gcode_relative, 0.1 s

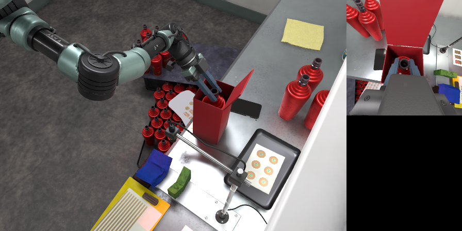R 569 -110 235, 50 -42 -76, -64 -77 0, 28. Camera 363 -637 973, 6 54 -84, 98 -19 -5

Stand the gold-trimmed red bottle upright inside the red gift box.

G91 G1 X0.6 Y-0.2 Z-6.4 A0.4 B0.1 C0.0 S41.7
